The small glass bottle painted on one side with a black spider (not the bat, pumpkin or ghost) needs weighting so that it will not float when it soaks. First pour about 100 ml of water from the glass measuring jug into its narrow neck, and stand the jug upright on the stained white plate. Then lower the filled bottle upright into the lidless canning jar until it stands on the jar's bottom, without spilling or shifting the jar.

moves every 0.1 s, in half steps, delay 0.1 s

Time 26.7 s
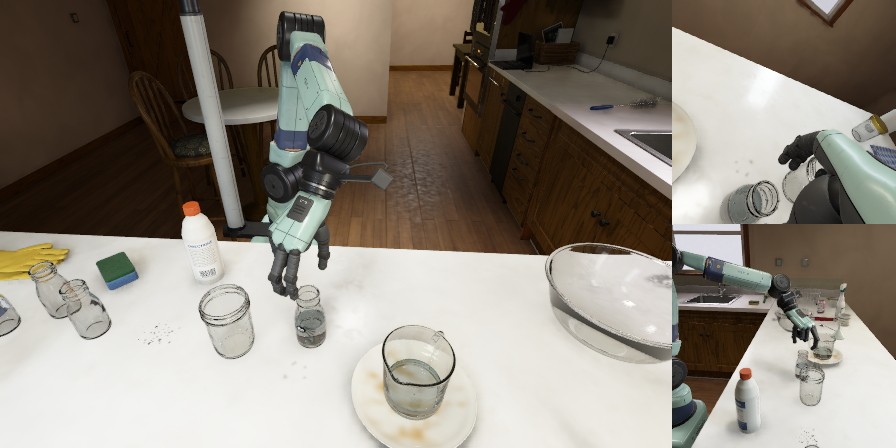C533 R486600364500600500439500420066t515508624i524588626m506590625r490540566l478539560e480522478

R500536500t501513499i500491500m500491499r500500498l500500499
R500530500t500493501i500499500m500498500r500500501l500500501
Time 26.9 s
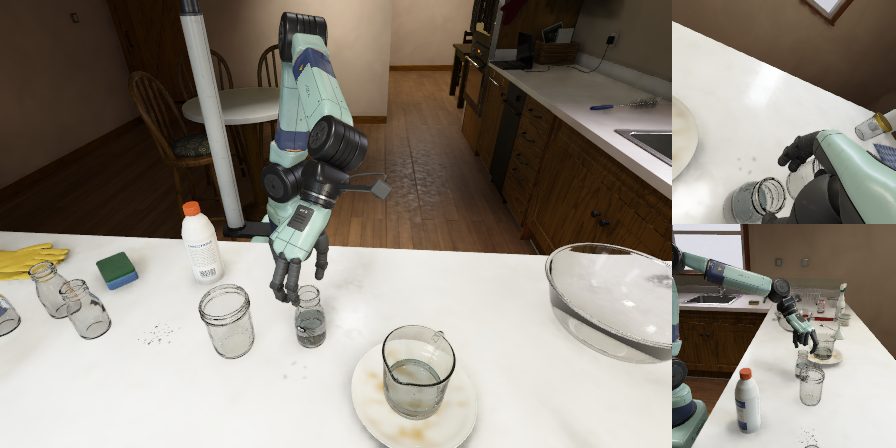C533 R486603364500600500440500420055t515515624i524585626m506587625r490540565l479539559e481522477

R500524500i500501500
R500516500
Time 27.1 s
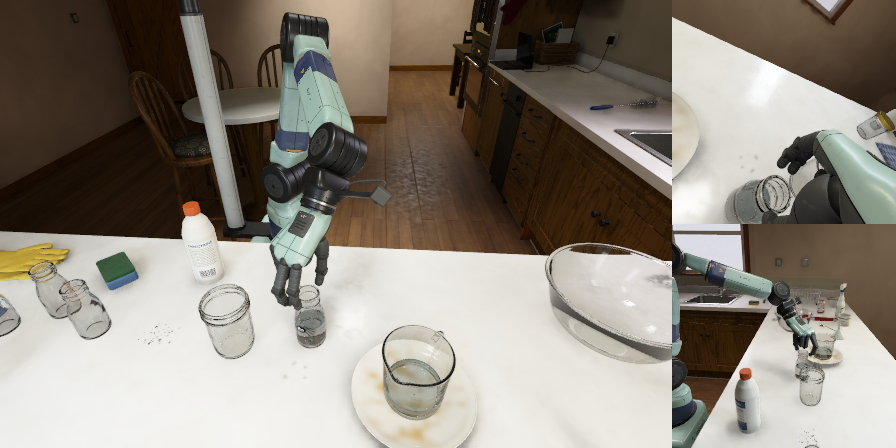C533 R486606364500600500439500420053t516515625i524582626m506584625r490540565l479539559e482523477

hold
hold
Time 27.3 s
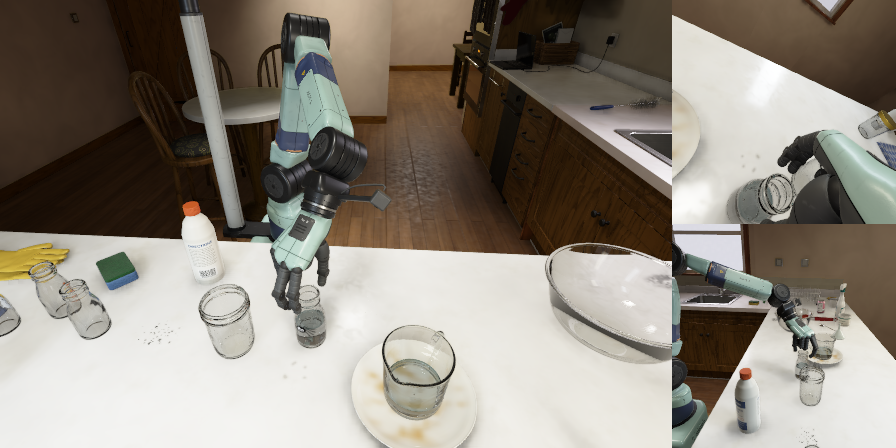C533 R486607364500600500439500420060t515510625i524584626m506585625r490540566l479539560e483523476

hold
Rt500504500i500496500m500495500
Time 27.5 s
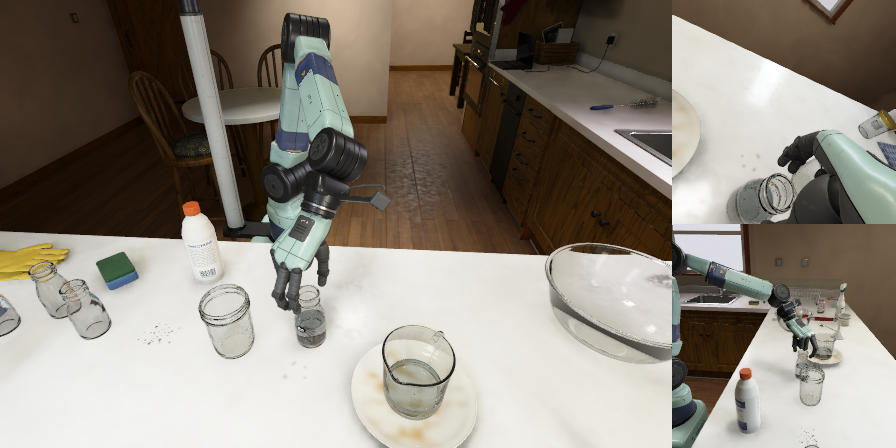C533 R486607364500600500439500420060t515510625i524584626m506585625r490540566l479539560e483523476

hold
Ri500495500m500495500
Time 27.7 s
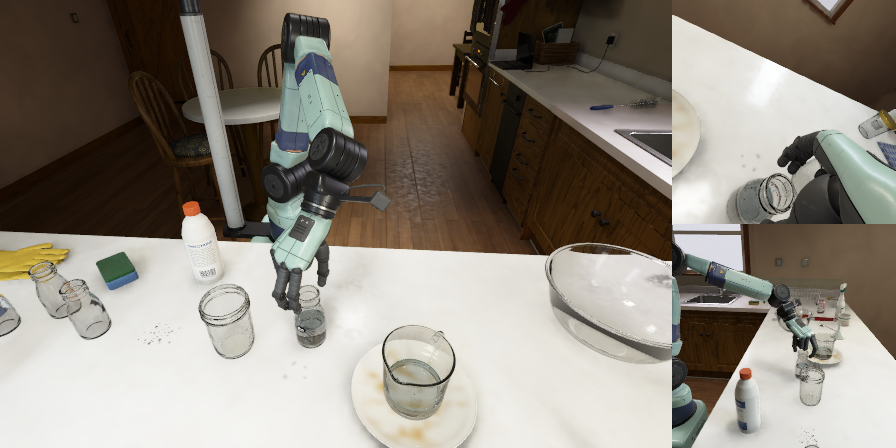C533 R486607364500600500439500420056t515511625i524582626m506582625r490540566l479539560e483523476

Rt500503500i500495500m500495500
Rt500504500i500495500m500495500
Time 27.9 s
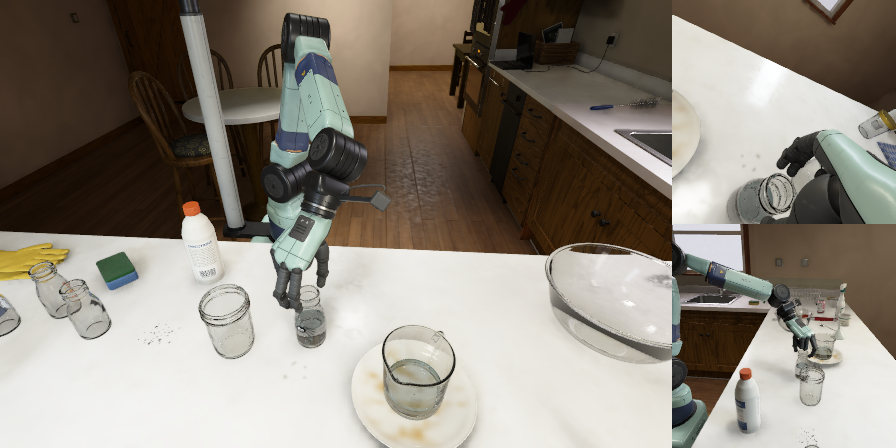C533 R486607364500600500439500420052t515513625i524580626m506580625r490540566l479539560e483523476

Ri500495500m500495500
Rt500504500i500495500m500495500
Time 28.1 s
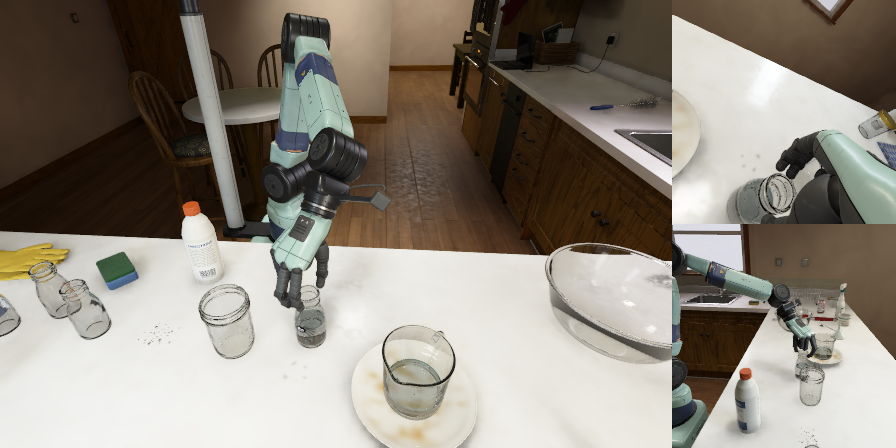C533 R486607364500600500439500420045t515516625i524576626m506576625r490540566l479539560e483523476

Rt500505500i500494500m500495500
Rt500505500i500494500m500495500
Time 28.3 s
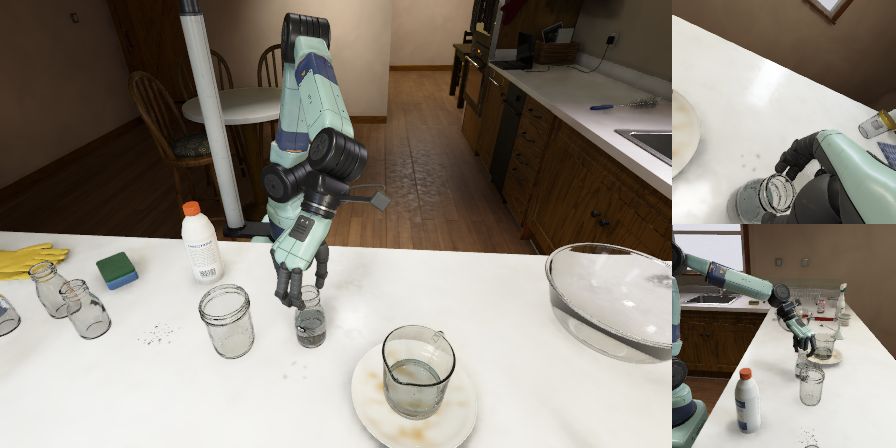C533 R486607364500600500439500420040t515518625i524573626m506573625r490540566l479539560e483523476

Rt500505500i500494500m500501500
Rt500506499i500497499m500498499
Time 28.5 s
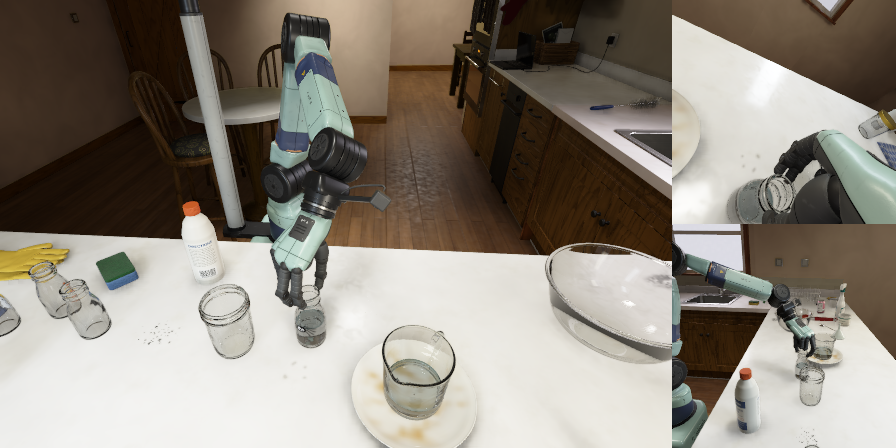C533 R486607364500600500439500420037t515519625i524571626m506571626r490540566l479539560e483523476

Rt501515496i499494498m500493497r500500498l500500498
Rt502522494i499491497m500490497r500500497l501500497
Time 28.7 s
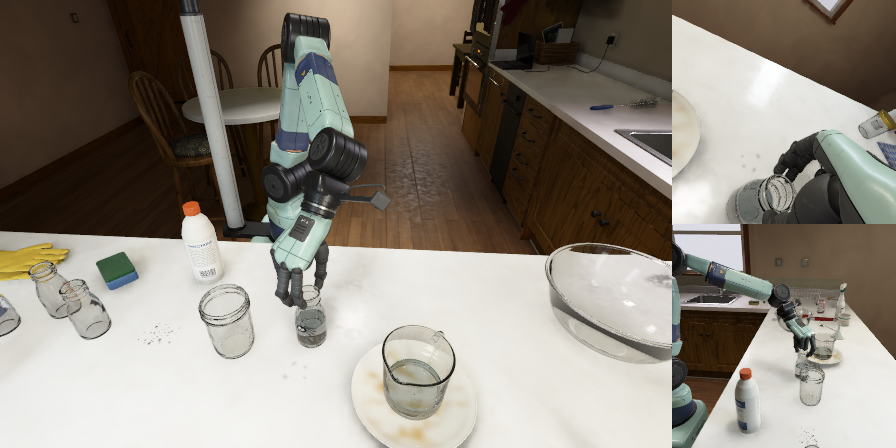C533 R486607364500600500439500420037t515519625i524570626m506572625r490540566l479539560e483523476

Rt501520495i499490497r500500497
Rt501520495i498489497m500490497r500500497l501501497
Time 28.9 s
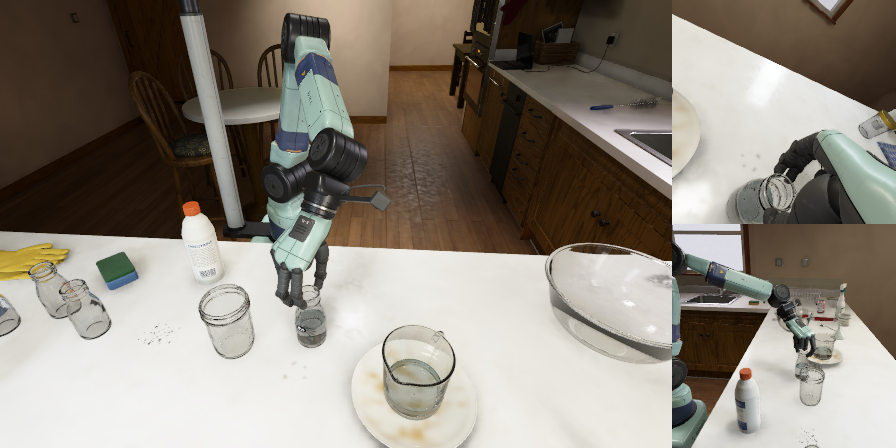C533 R486608364500600500439500420035t516521624i524570625m506571625r490540564l479539558e483523476

Rt501521495r500500497
Ri498489498r500500497l500500498
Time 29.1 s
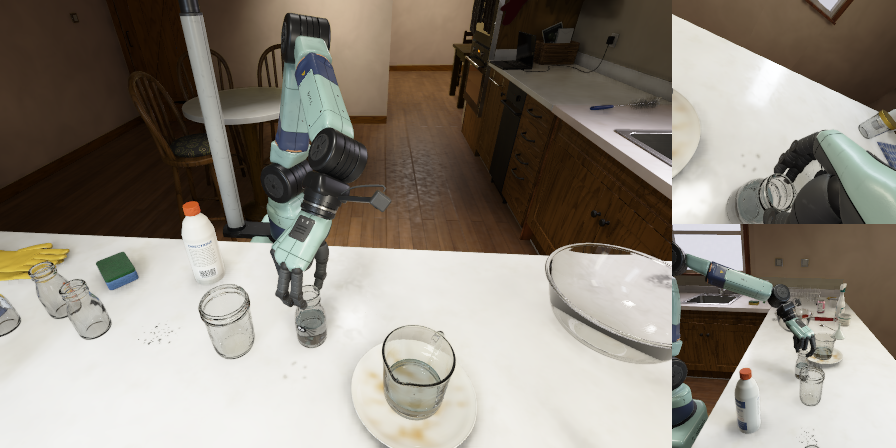C533 R486608364500600500439500420034t515521624i524570625m506571625r490540563l479540556e483523476

Rm500490497r500500497l500500498
Rt502522494i499488497m500489497l500500498
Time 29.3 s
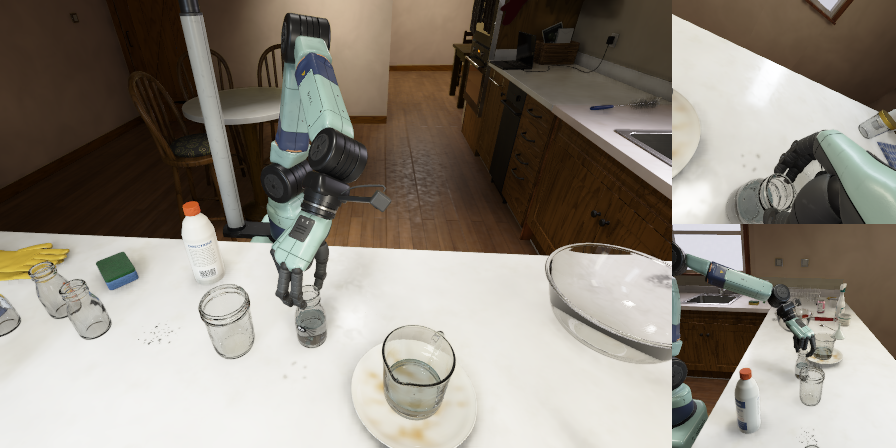C533 R486608364500600500439500420034t515521624i524570625m506571625r490540560l479540555e483523476

Rr500501497l500501498
Rt502523494l500501498
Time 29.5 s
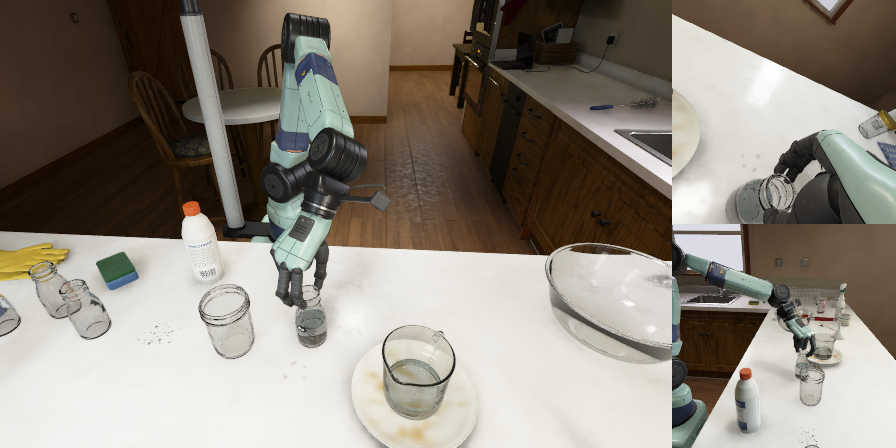C533 R486607364500600500439500420034t516521624i524570625m506571625r490540559l479540553e483523476

R500492500i498488497
R500482500r499501499l500501499
